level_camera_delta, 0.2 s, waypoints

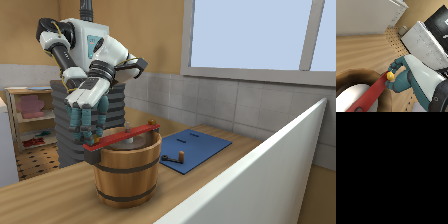R -170 164 416, 0 100 1, -28 1 -96, 29, tips 14 24 125, 24 68 126, 6 68 125, -10 43 56, -22 42 51. Base. Camera 366, 1 23 97, 100 -4 0

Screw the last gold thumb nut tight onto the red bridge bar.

R499499500500441500502t500499500i500501500m500500500r500498504l500499503 B500500500
